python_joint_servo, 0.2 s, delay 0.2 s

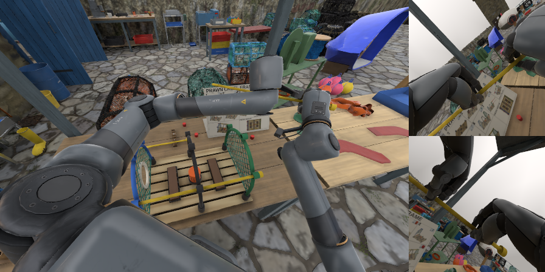R joints 20 20 -26 112 -38 -41 52, 659 -114 376, 87 1 -49, 49 8 87, 4, tips 17 35 124, 24 56 124, 6 55 125, -13 54 121. L joints 67 41 -56 108 23 -81 69, 658 9 378, 40 -1 -92, -91 9 -40, 5, tips 17 -34 124, 24 -57 125, 6 -55 124, -13 -52 121. Torso joints 703. Base. Camera 122 33 657, 61 28 -74, 42 -91 0
right.servo_j([0.342, 0.350, -0.450, 1.961, -0.658, -0.720, 0.908])
right.gripper.move(0.004)
right.move_thumb(0.017, 0.035, 0.124)
right.move_index(0.024, 0.056, 0.124)
right.move_middle(0.006, 0.055, 0.125)
right.move_ring(-0.013, 0.054, 0.121)
left.servo_j([1.170, 0.716, -0.976, 1.893, 0.402, -1.412, 1.197])
left.gripper.move(0.005)
left.move_thumb(0.017, -0.034, 0.124)
left.move_index(0.024, -0.057, 0.125)
left.move_middle(0.006, -0.055, 0.124)
left.move_ring(-0.013, -0.052, 0.121)
torso.move(0.703)
base.move(0.000, 0.000, 0.000)

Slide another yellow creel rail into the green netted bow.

right.servo_j([0.341, 0.348, -0.450, 1.962, -0.658, -0.720, 0.909])
right.gripper.move(0.000)
right.move_thumb(0.020, 0.056, 0.116)
right.move_index(0.023, 0.047, 0.120)
right.move_middle(0.006, 0.049, 0.122)
right.move_ring(-0.013, 0.050, 0.119)
left.servo_j([1.178, 0.719, -0.964, 1.907, 0.415, -1.430, 1.192])
left.gripper.move(0.021)
left.move_thumb(0.017, -0.025, 0.124)
left.move_index(0.026, -0.067, 0.125)
left.move_middle(0.006, -0.066, 0.125)
left.move_ring(-0.014, -0.067, 0.121)
